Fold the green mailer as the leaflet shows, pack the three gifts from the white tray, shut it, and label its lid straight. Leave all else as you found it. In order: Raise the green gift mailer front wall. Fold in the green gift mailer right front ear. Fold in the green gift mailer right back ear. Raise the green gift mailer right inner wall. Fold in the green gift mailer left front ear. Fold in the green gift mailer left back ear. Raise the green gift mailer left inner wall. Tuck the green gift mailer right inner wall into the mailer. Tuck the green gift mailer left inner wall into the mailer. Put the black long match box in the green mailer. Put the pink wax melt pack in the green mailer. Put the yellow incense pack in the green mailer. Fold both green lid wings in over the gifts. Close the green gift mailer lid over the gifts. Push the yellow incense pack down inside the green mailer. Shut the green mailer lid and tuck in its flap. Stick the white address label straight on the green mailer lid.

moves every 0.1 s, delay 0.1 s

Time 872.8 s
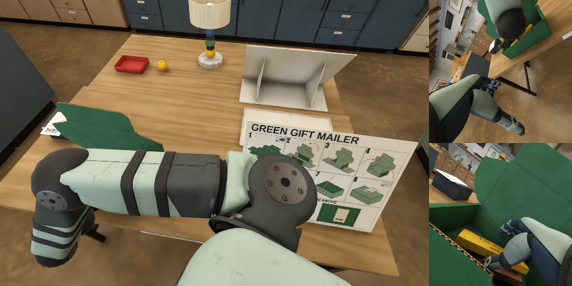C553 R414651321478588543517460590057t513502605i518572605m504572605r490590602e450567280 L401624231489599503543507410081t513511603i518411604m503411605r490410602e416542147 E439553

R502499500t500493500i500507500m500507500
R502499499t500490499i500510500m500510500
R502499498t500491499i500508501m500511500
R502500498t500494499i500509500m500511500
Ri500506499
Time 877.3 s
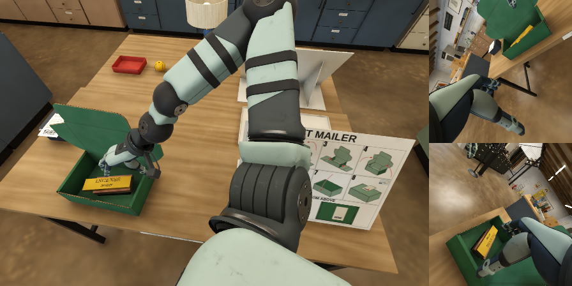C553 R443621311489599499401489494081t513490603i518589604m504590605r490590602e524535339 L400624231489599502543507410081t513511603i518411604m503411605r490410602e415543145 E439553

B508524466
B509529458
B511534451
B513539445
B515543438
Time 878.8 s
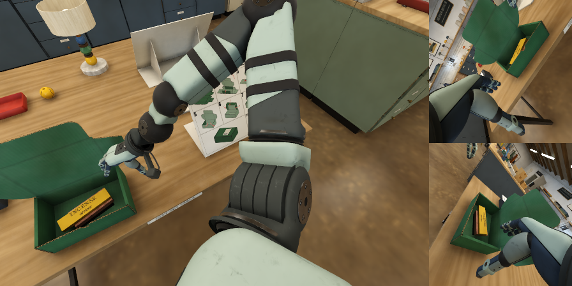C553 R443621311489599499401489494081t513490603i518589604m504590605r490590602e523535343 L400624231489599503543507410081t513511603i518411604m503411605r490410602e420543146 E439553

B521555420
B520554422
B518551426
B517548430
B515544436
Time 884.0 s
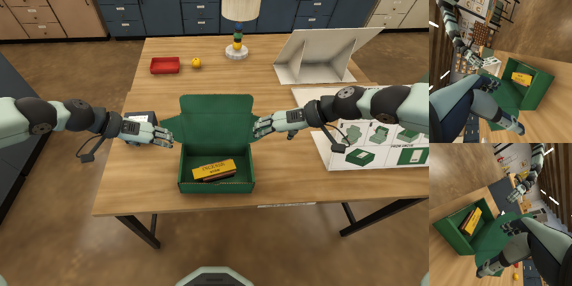C553 R542610337484594529401485496081t513490603i518589604m504590605r490590602e606535270 L459615334517593534402513513081t513511603i518411604m503411605r490410602e391544268 E500553

R498494510505483502500 L500493509505518497500
R498494510505483502500 L501492509505518497500
R497494511505482502500 L501491511505518498500
R495495511505483502500 L506486517506518499500
R495497511506484501500 L511482523506518500500
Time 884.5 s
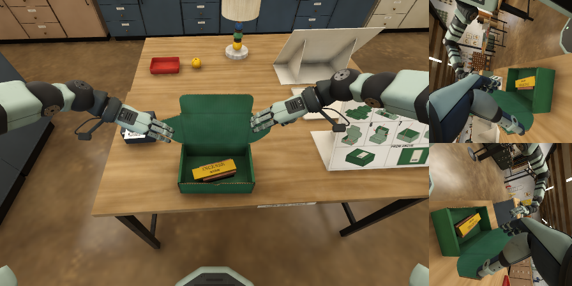C553 R540607344470590531410483460081t513490603i518589604m504590605r490590602e600539280 L461609341534588533414514549081t513511603i518411604m503411605r490410602e399543278 E500553

R498496512507484500500 L514483527506518501500
R501494512507484499500 L516486527506517500500
R501493512507483500500 L515499523505512500500
R499496512507484500500 L511511518503507500500
R496506513506488500500 L506511510
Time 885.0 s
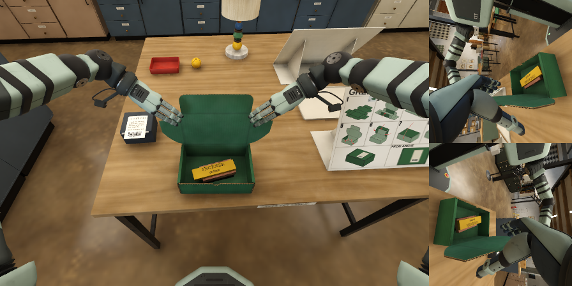C553 R539605351460586531426490433081t513490603i518589604m504590605r490590602e592543288 L468607354542586531430509571081t513511603i518411604m503411605r490410602e414547291 E500553

R494515513503493500500
R495512507
L500499498501500500500
hold
hold
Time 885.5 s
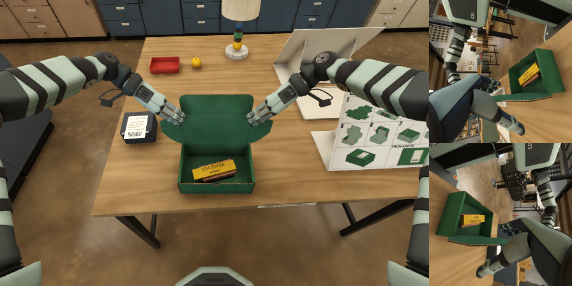C553 R537609355458585531431492428081t513490603i518589604m504590605r490590602e589547292 L469608355542585531431508571081t513511603i518411604m503411605r490410602e415548292 E500553

R499508499 L501508498
R496517499 L503518498
R494522498 L504523498
R494519497500501501500 L504520497499499500500
R495510490498506502500 L505511490497494498500
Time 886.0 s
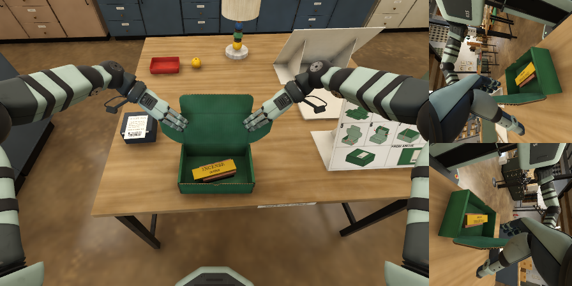C553 R535617354458585531430491429081t513490603i518589604m504590605r490590602e588551294 L471616354542585531430509571081t513511603i518411604m503411605r490410602e415552293 E500553

R496500484495511504500t500501501i500498501m500498500r500498500 L505501484495489496500t500497501i500502501m500501500r500503500
R497495483493514503500t500505501i500495501m500495500r500494500 L503495483493486497500t500493501i500505501m500505500r500506500e480501488
R498496487491515502500t500506501i500492501m500491500r500491500e515499490 L502496487492484498500t500490501i500508501m500508500r500509500
R498498491491516501500t500500501i500491500m500490500r500490500 L502497492491484499500t500489500i500509500m500510500r500510500
R497500493491516501500i500490500m500489500r500490500 L502499494491484500500t500489500i500510500m500511500r500511500
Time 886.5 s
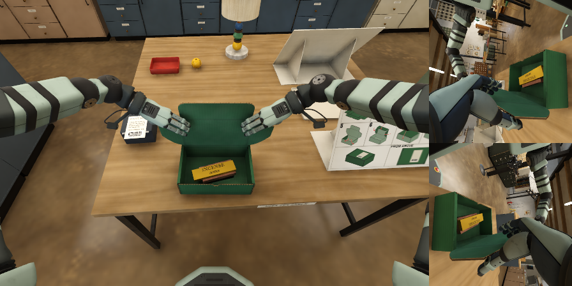C553 R534617349461587530417481447077t513493604i518582606m504583605r490582602e594548290 L472616349539587530417519552072t513502605i518418606m503417605r490418602e407552289 E500553

R496499494492516500500i500490500m500489500r499489500 L504499494492484500500t500489500i500510500m500511500r500511500
R496499494492516500500i500490500m500489500r499488500 L505499493492484499500t500493500i500510500m500511500r500512500
R496499494493517500500i500489500m500489500r499488500 L505499494492484499500t501501500i500511500m500511500r500512500
R496500495493517500500t502500500i500489500m500489500r500488500 L506499495492484500500i500511500m500511500r499512500
R495501497493517500500i500489500m500489500r500488500 L506500497493483501500i500511500m500511500r499512500
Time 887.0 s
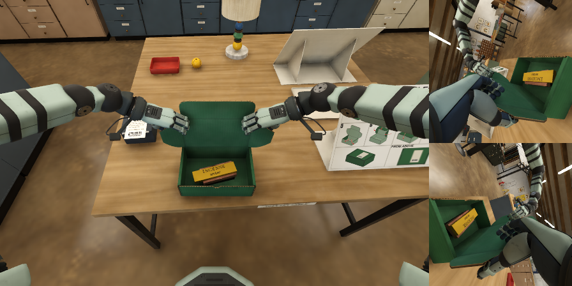C553 R532617346470592527405475480061t511490603i518563606m504564605r490567602e600546284 L474616346530592526405526519047t511496604i518437606m503436605r490434602e401552284 E500553

R495501498493517500500i500489500m500489500r500488500 L506500498493483501500i500511500m500511500r499512500
R495501498493517500500i500494500m500495500r499489500 L505500499494483500500i500506500m500506500r500510500
R495501499494516500500t502505502i500499500m500499500r499495500 L505501499494484500500t502498501r500505500
R495501498496512498500t502521503i499493497m500498498r500495500 L504502498495488502500t503483499i500507497m500502498r500506500
R495502497497507496500t503537502i499485494m500493497r500495500 L505503497496493504500t504468495i499514494m500506496r500505500
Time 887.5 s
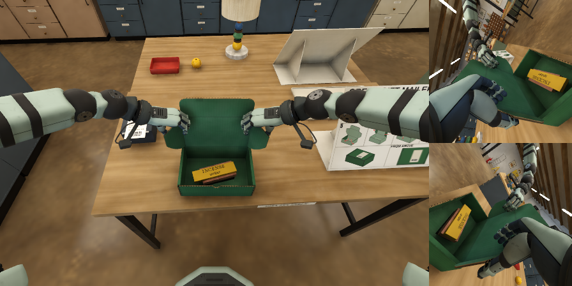C553 R530618345477594524404475508051t511491604i518554606m504555605r490556602e601545283 L477617346523594524404525491038t510496604i518446605m503445605r490445602e400551283 E500553

R494503497497502496500t503545497i499481492m500490496 L506502496497498505500t505459489i499518492m500509496
R493502497498499495500t503534495i500488494m500493497 L507501496498502505500
R493501496499497495500t503530487i499489497m500487498r500497500 L508500496499503505500t503475489i500513496m501511498r500503500e510497507
R494500496499497495500t500501499i501516507m500506504r500502500 L507500496499503505500t503480491i499515495m501510499r500506500
R495499497499498496500i500518507 L505499497499502504500t503480491i499518493m500509499r500509500
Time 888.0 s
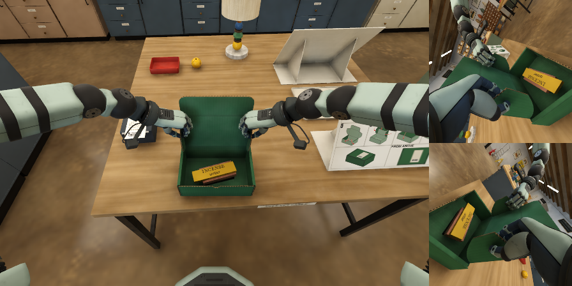C553 R527619343486597520402484511000t513528604i519539601m503542602r490550603e597541284 L479618344513597520402516488000t513469601i516459602m504457601r490450602e403548284 E500553

Rt499498501i499519505 Lt502482493i499515495m500506500r500510500
R498498499i499505501 Lt500488496i499510497m500502501
R499499499500499500500i499497499 L501500498500501500500t500493498i499506498m500499501
Lt500497499i499504498m500498501
Rt500504499i500497499 Lt499500500i500502499m500498501r500502499
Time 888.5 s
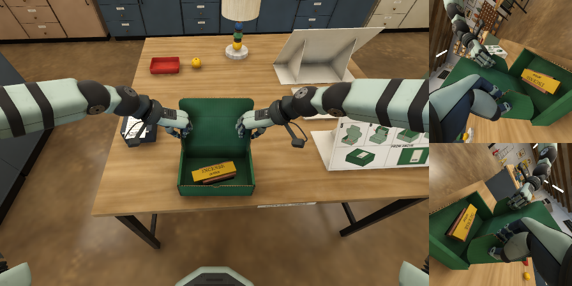C553 R526619343489598519401487510017t513523605i517553606m504552605r490553602e594540285 L480618344511598518401513490000t513474603i517463604m504460604r490461603e405547285 E500553

Rt500505499 L500499499t499501500i501500500r500500499
R498500498500499499500t500506499 L502500499500501501500t500501500i501498500
R496500497499497497500 L505501498500503503500t500501500i500498501r500499500
R496500497499496497500t500506499 L506501498500504503500t500499501i500493502m500494501r500496500
R497500498 L504501498500503501500t500494501i500485502m500489501r500488501
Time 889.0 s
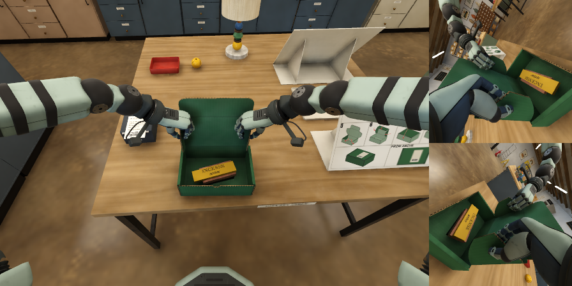C553 R526620343491598518401490507015t512524605i518552605m504552605r490553602e593539286 L481618343509598518401510493007t513479604i517461604m504459605r490461602e407546286 E500553

R498500499500498500500t501506498 Lt500492500i500488500r500490500
R498500499500499500500 L501501499t500491499r500493500
R498501499t501506498 Lt500492499r500495500
L501501499r500497500
Rt502505499 L501501499
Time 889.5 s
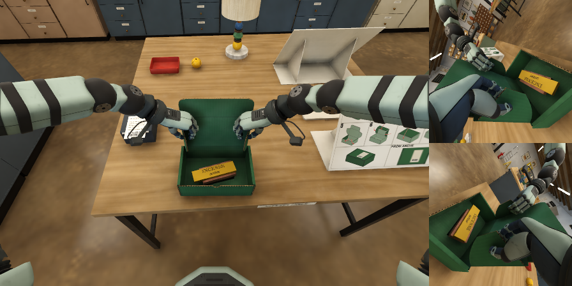C553 R525620343491598517401490505013t512527604i518552605m504552605r490553602e592539286 L481619343509598518401510494013t512473605i517448605m504448606r490448602e408546287 E500553

R499501499 L501501499t501496499
Rt501502500i500498500m500499500r500498500 Lt501495499m500502500r500501500
Rt500499500i500495500m500495500r500495500 Lt500498500i500503501m500505500r500505500
Ri500494500r500494500 Lt500499500i500504501m500506500
Ri500494500m500494500r500494500 Li500505500m500506500r500505500
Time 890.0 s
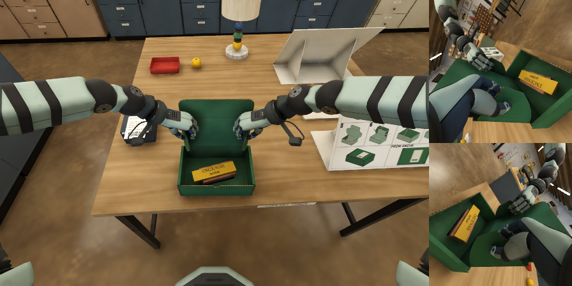C553 R525620343491598517401490505011t512525604i518548606m504548606r490549603e591539287 L482619343509598518401510494009t512472605i517449606m504452606r490451602e408546287 E500553

Rt501500500i500494500m500494500r500494500 Li500507499m500506499r500505500
Rt500501500m500497500r500495500 Li500507499r500505500
Rt501509498i500495498m500499499r500495499 Lt500495499i500503500m500501500r500506500
Rt502522493i499490495m500497497 Lt502484494i500505497m500502498
Rt504533485i498485491m500493495 Lt503472487i499512493m500506496
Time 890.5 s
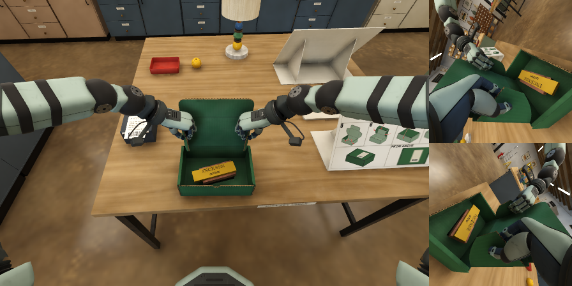C553 R525621343491598517401490505004t513526604i518541605m504544605r490542602e591539287 L482619343509598518401510494002t512472605i517456605m504457605r489458603e408546287 E500553

Rt505534481i498483489m500492495r500499500 Lt505463479i499518489m500509495
Rt504533482i498480488m501493497 Lt505466480i499520489
Ri497477487r500498500 Lt504468481i501521488r500501500
Rt503531483 Lm502507496
Rm498494496
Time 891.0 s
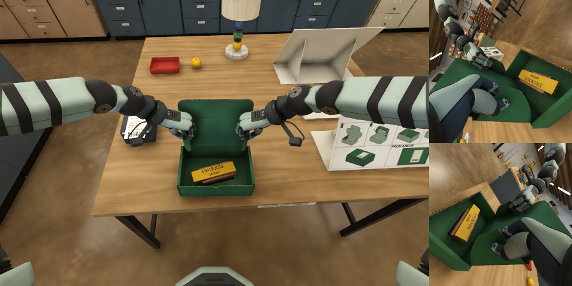C553 R525621343491598517401490505000t514531603i518542605m506539603r490539602e592539287 L481620343509598518401510494000t514466603i517455605m502460603r490460602e408546287 E500553

L502499499t502469481
R499499498 L501499498
R500502492505499500500 L497502492504500500500
R501506485510499500500 L493506483510500500500
R501509483514499500500 L493509482514500501500
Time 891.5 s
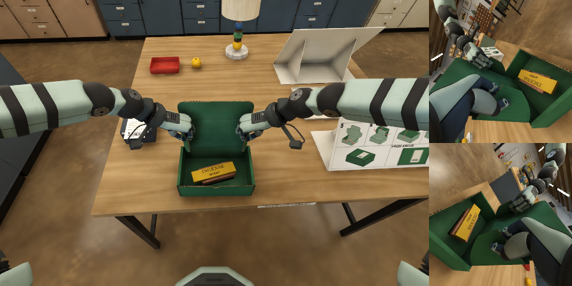C553 R525621341491597522401490504000t514531603i518542605m504539602r490539602e592539286 L481620341509597522401510494000t514466603i517455605m503460604r490461602e407547286 E500553

R500512488517499500500 L496511488516500501500t501474486i499519490
R500514493518499500500 L499514494518500500500t501476488i499517491r501505497
R500518495518500500500 L499517496518499500500t501472485i499519490m502510494
R500519497518500500500 L498519497518500500500t502469482i498521489m502510494
R502520498519500500500 L498520498518500501500
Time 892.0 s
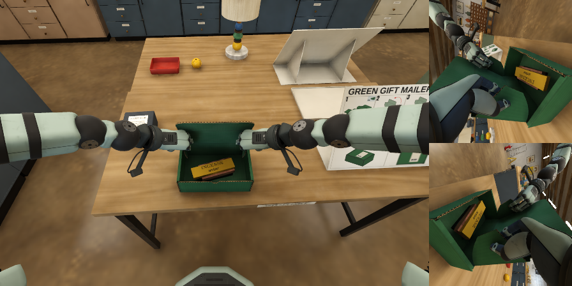C553 R525628338491584553401489500000t513531603i518541605m504540602r490539602e599544284 L479627338509584553401511498000t513467604i517456605m503459603r490462601e398552281 E500553

R503520498519500500500 L497520498519500501500t502468481
R504520499519500500500t503531482m500492496r501495497 L497521500519500500500i498520488
R503522501519500500500 L496522502519500500500e494536501
R502522503518500500500t503527486i498482490m500493496r501495497 L496523503518499501500t502472485i498517490m502509495e496537502
R503514504511500500500t501512496i499492497m500497499r501498499 L497515504t500487495i499507497m501504498r501502499
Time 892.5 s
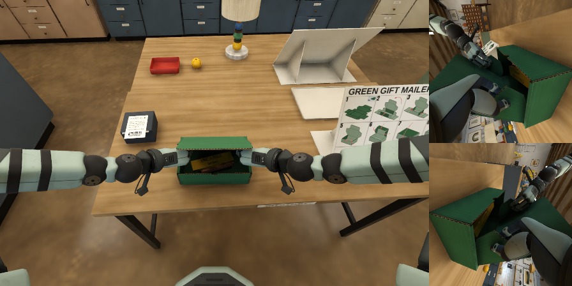C553 R526637339490564576401489496000t512531603i518541605m504540603r489539602e603556286 L478636339508564576401511502000t512467604i518457604m502459603r489461602e395564282 E500553

R503503503502500500500t501500500i500501500m501500500r501500500 L498504503502500500500t501500500i500499500m500501500r500501500
R503496502497501500500t501500500m500501500r500501500 L500497502497500500500t501500500m500499500r500501499
R502495500496501500500i500502500 L500495501496500500500t501499499i500498500r500500499
R501494501496500500500t501501499i500502500m500501499r500500499 L501495501496500499500t501499499i500498500m500499499
R501494500496500500500t501500499i500503500m500502500r500501499 L501495501496500499500t501500499i500497500m500498499r500499499
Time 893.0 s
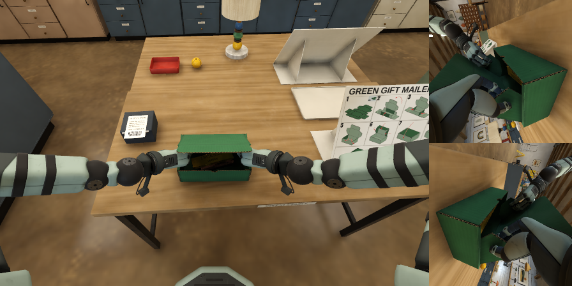C553 R527637340491563577401490497002t512527604i517542605m504542603r488542603e603559286 L478636340508563577401511501002t512471604i518456604m502458604r489459602e395567281 E500553

R501495494t501496499i500508500m500508500r501506499 L501495494t501504499i500493500m500492500r500494500
R501496486501500501500t501492500i500513501m500512502r501514499e508503494 L501495486501500500500t501508500i500490501m500488502r501486500
R501496482503500501500t501492501m500511502r501511500e511507492 L500495482503500500500t501509500i500491501m500489502r500487500
R502496481503500500500r500509500 L500496481503500500500m501493502r500490500
R501495476499500500500t500500501i500503500m499503501 L500495476499500500500t500501500
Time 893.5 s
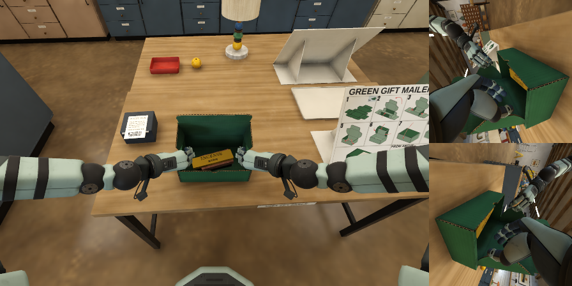C553 R528636335491563577401489497022t513520604i518555605m504554605r490554602e606559283 L478634335508563578401511501022t513480604i518445605m502446605r489446601e393566279 E500553

R500493469495500500500t500503500m499502500 L500493470495500500500t499498501i500499500m501499500r500498501
R500494476 L500494476496500500500
R500497488498500500500m500501500 L500497488498500500500
Lt500499500
hold
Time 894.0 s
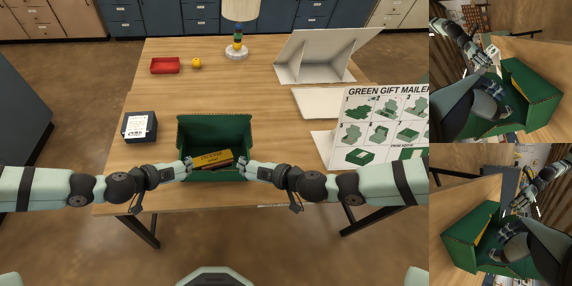C553 R528633325491566574401489497022t513522604i518557605m503557605r489557602e610557279 L478632325508566575401511501022t512479605i518444605m503444605r489443602e390565276 E500553

R500500500
hold
hold
hold
hold
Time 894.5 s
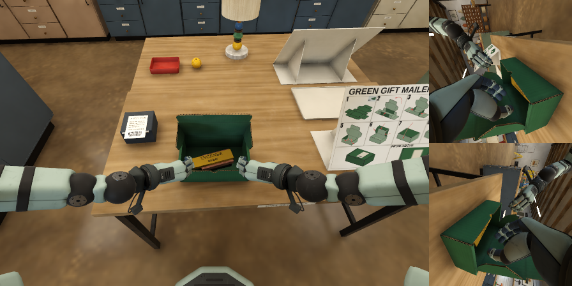C553 R528633325491566574401489497022t513522604i518557605m503557605r489557602e610557279 L478632325508566574401511501022t513478605i518444605m503444605r489443602e390565275 E500553

R484487500495505501500t500499500i500501500m500501500r500501501 L494499503494500496500t500499500m500501500r500502500
R468474501489509503500t500495500i500505500m500505500r500505501 L487497505487500492500t500495500i500504500m500504500r500505500
R459467502487512505500t500492500i500508500m500508500r500508500 L482497506484500490500m500505500r500506500
R459467503487512505500t500489500i500510500m500510500r500510500 L482498506483500490500t500495500i500505500m500505500r500506500
R461467502487512506500t500489500i500511500m500511500r500511500 L483497507484500490500t500495500i500505500m500505500r500505500
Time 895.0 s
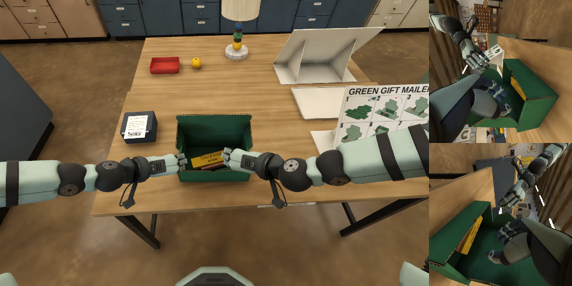C553 R516624326496576564402485512034t513516604i518563605m503563605r489563602e599545285 L473632327516577561402521498014t513474605i518447605m503448605r489448602e387562271 E500553

R464467502487512507500t500488500i500511500m500511500r500511500e453458499 L484497507484501490500t500499500i500501500m499500500
R466467501488512508500t500488500i500511500m500511500r500511500e459465493 L485498507485502490500t501490497i500505498m500503499e497503496
R467464500488513509500t500488500i500511500m500511500r500511500e463468488 L484498511485503490500t500499500i500501500m500501500e499505500
R473461497488513508500t500489500i500508500m500511500r500510500e472471482 L483500515485503490500t500493498i500504499m500502499
R481459496488513507500t500490499i500508500m500511500r501508500 L484500519486503490500t502485493i499509497m500504498
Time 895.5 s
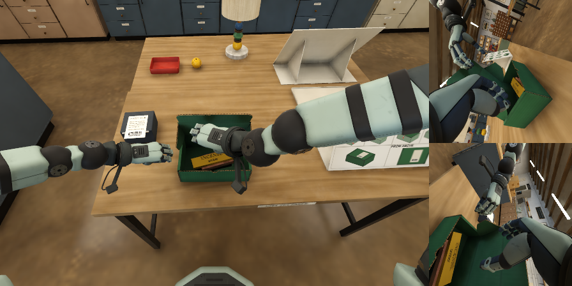C553 R496604326498590544411478539074t513496605i518582606m503582605r489583603e572520281 L464632333534588534408539492003t513467604i518452605m503452605r489452602e386563268 E500553

R493463505488513506500i500507499r500507500 L486501523489503492500t503474487i499515494m501508497
R502468518488514505500i500505499 L490502526492503494500t500504502i500498501m500499501
R506475532488514504500 L493503527495502496500t500506503
R506482542488514503500 L495503528497501498500t500510504
R504487548488514503500 L496504528499500499500t500506502
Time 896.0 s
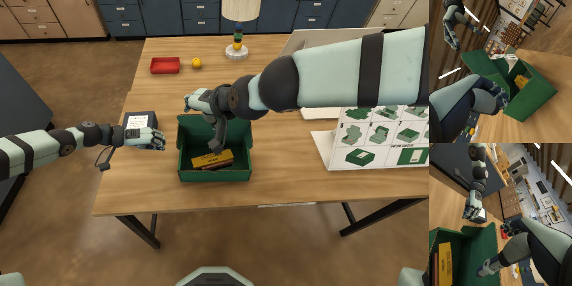C553 R495589338499597524425483565081t513490603i518589604m503589605r489590603e568515277 L458633346545587519412547489000t513465604i518453605m503452605r489452602e392568278 E500553

R503490549489513503500 L498504527
R502498547489513504500 L501504526
R501507541490513504500 L505504526
R498520523494509503500 L509505525
R495528501 L513505523
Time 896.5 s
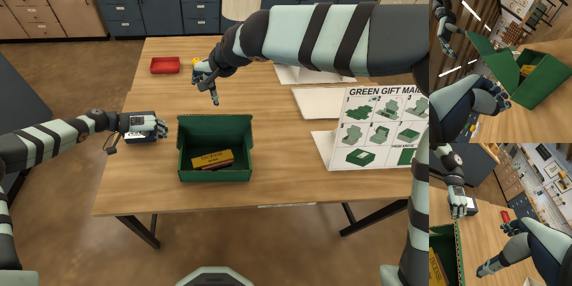C553 R495590358497600506442493581081t513490603i518589604m503589605r489590603e560522285 L459635359545587519413548489004t513469605i518453605m503452605r489452602e400573286 E500553

R494525484 L517504520
R494517474e504503502 L521505517
R495517466502497501500e509501500 L524505514
R498522462502494502500t501499500 L525505511
R499525462503492503500 L526505509
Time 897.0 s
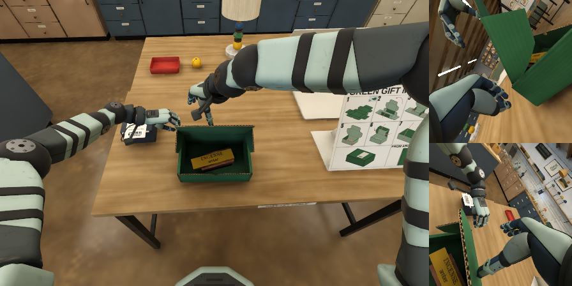C553 R491603346495600507440491579081t512490603i518589604m503589605r489590603e562524287 L470639370545587519413548489004t513469605i518453605m503452605r489452602e414581295 E500553

R499528463503490503500 L527505507
R500535464503489503500 L528506505
R499538469504488504500 L528508505
R499536473504488504500 L528508503
R499538476504488504500 L527508499
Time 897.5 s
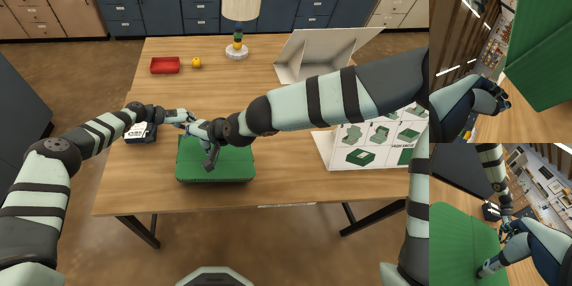C553 R490620328487599511426483565081t513489603i518589604m503589605r489590603e567531291 L485643373545587519413548489004t513469605i518453605m503452605r489452602e425586299 E500553

R499540479504489505500t501501500 L524509494
R499541483504489505500e514546520 L522512488
R501538490505491508500e519552517 L519512487
R502533497507494512500t500502501 L515509488
R504525505509497514500 L508504492
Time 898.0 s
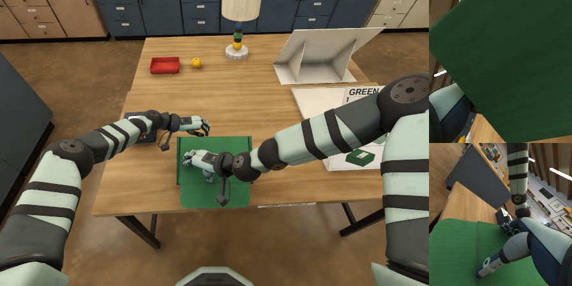C553 R489638322475595516419470551081t513489603i518589604m503590605r489590602e573548299 L495649369545587519413548489004t513469605i518453605m503452605r489452602e428587300 E500553

R505515510509499514500t500501500r501500500 L502500497
R505509509506500508500
Rt496503501
Rt494505501r499498500
R501507505501500501500t493505501r498498500 L500502500
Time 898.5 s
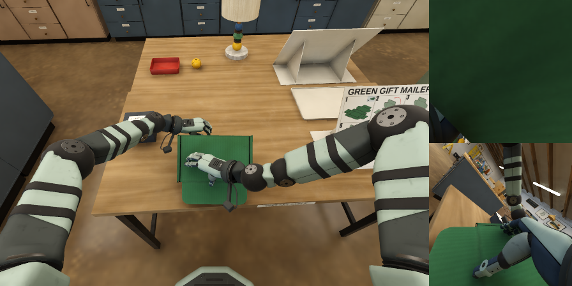C553 R490642325461589523424454546081t518487602i518589604m503590605r491591602e580564301 L496649369545587519413548489004t512469605i518453605m503452605r489452602e428588301 E500553

Rt492506501
Rt491507502r498498501 Lt500501500
Rt490508502r498497501
Rt489508502r498497501 L490497505
L477492512
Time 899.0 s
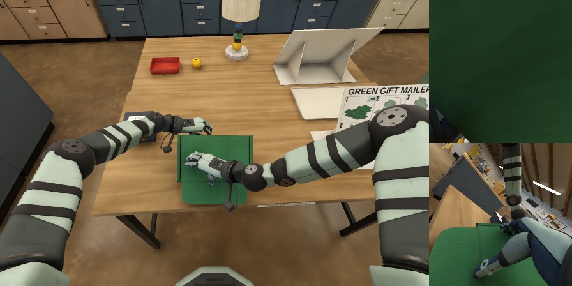C553 R490642324461589523424454547081t517487603i518589604m503590605r490591602e580564301 L495649369545587519413547489004t512469605i518453605m503452605r489452602e428588301 E500553

R501507505t490508501r498496501 L465486512
L460483505
R500502496502499502500t497503500r499495501 L457481497
R499498489503499503500t500499500r500496501 L458482491
R499497488502500503500t503497500r501500500 L459481487
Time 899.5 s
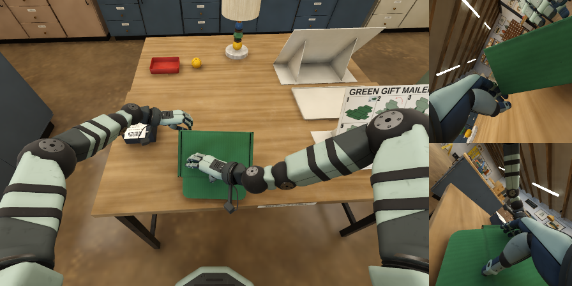C553 R490643323459588525425452545081t506495604i518589604m503590605r488587602e581567300 L474641371545587519413548489005t512470605i518453605m503452605r489452602e417583296 E500553

R500499491t505496500r501502500 L460482484
R500502494500500500500t505496499r501503500 L466482477e468483480
R499503495499499498500t505496499 L476483470e466481476
R499501495497499496500 L487487475e476486482
R499498497497500495500t503498500 L495494488e493494494
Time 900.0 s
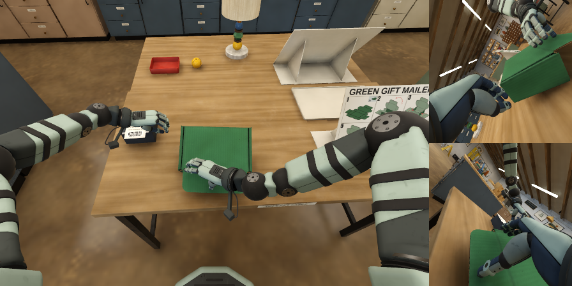C553 R490644320460589524424454546081t512490603i518589604m503590605r489590602e581567301 L458632360545587520413548489005t512470605i518452605m503452605r489452602e400573286 E500553

R498497501497500494500t502498500
R499496504496500494500
R499494506497500495500
R499494506497500495500t499500500 L501499498
R499494506497500496500
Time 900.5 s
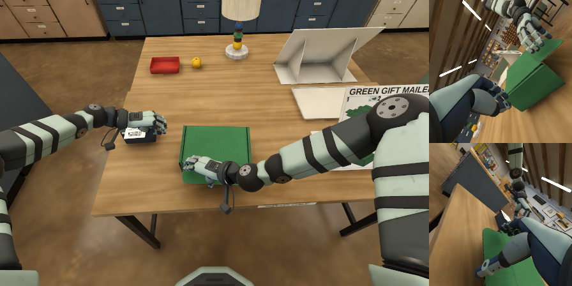C553 R489642321470594518420465548081t514488603i518589604m503590605r489590602e576557300 L458632360545587519413547489005t512470605i518452605m503452605r489452602e400572286 E500553

R500494507498500496500t499501500
R500495507498501497500t499501500
R500495506499501497500
R501496504499500498500
R503495503499501498500
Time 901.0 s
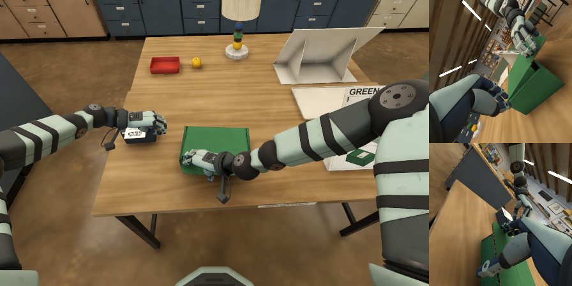C553 R488640325475596515418471549081t513489603i518589604m503590605r489590602e573552300 L458632360545587519413547489005t512470605i518452605m503452605r489452602e400572286 E500553

R503486505498504497500
R502473506498507496500
R502463510497509496500
R502457515497511496500e492465485
R502457520496512496500e491469485
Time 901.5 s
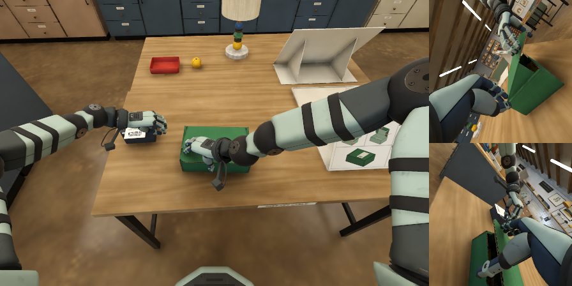C553 R490628329482598513423478559081t513489603i518589604m503590605r489590602e571541296 L458632360545587519413547489005t512470605i518452605m503452605r489452602e400572286 E500553

R503460523496512496500e489475487
R502472518497508497500
hold
R501498500
R502499499501500500500
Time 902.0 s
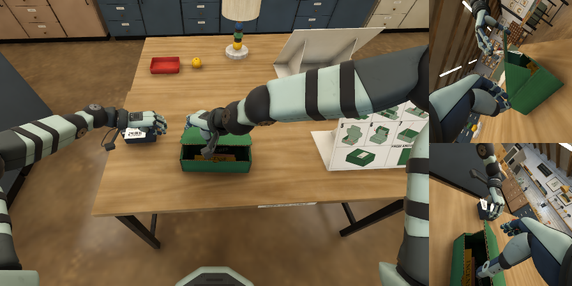C553 R490614337489599510431485570081t513489603i518589604m503590605r489590602e567530291 L458632360545587519413548489005t512470605i518452605m503452605r489452602e400572286 E500553

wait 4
R501500499
hold
R501500499
hold
hold
Rt500501500 L501499498
R501500496 L501499496 B502500500
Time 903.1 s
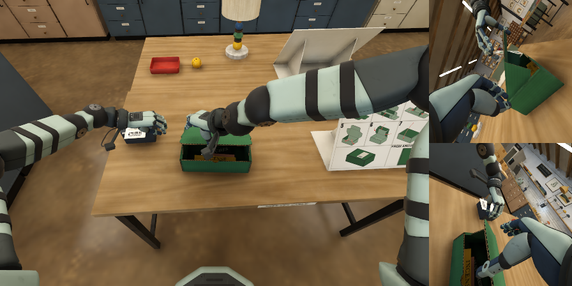C553 R490614337489599511431485570081t513489603i518589604m503590605r489590602e567530291 L458632360545587519413547489005t512470605i518452605m503452605r489452602e400572286 E500553

R502500493 L501499493 B506501499
R502499491 L501499490 B509502498
R501500489 L501500488 B511502498
R500500487 L501500486 B513502498
R501499485500499500500 L501498485500499500500 B514502498
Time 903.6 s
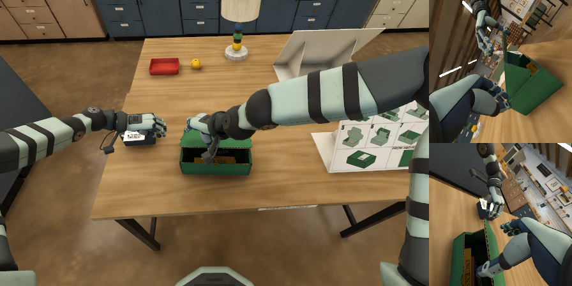C553 R491614334489599511431485570081t513490603i518589604m503590605r489590602e567529290 L458632356545587519413547489005t512470605i518452605m503452605r489452602e398570284 E500553

R502499486 L502499485 B513502498
R502499487 L502499486 B512502498
R502499488t499500500 L502499488 B510502498
R502499492 L501498492 B507501499
R501500495 L501499495 B504501500
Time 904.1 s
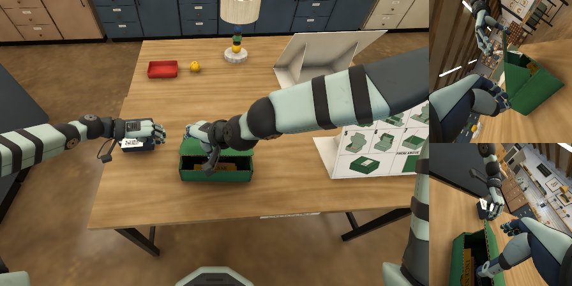C553 R491614327489599511430485570081t513490603i518589604m503590605r489590602e568526288 L458632349545587520413547488005t512470605i518452605m503452605r489452602e394567280 E500553

hold
R501499498
hold
hold
hold
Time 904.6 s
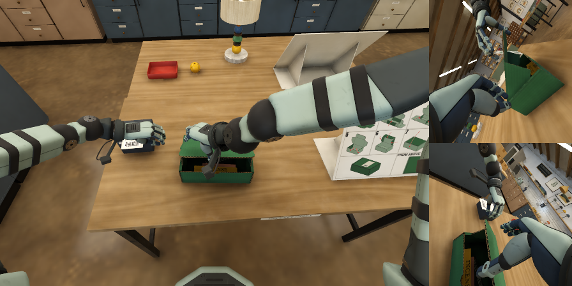C553 R491614327489599511430485570081t512490603i518589604m503590605r489590602e568526288 L458632348545587520413547488005t512470605i518452605m503452605r489452602e393568279 E500553

hold
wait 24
R501497496t500502501 L501499501
R504486481t500510502i500497501m500496500r500496500 L502501512500501500500
R508477465499500501500t500512502i500493501m500493500r500493500 L503504525
R512482453498500502500t500513501i500490501m500490500r500490500 L505505531500502500500
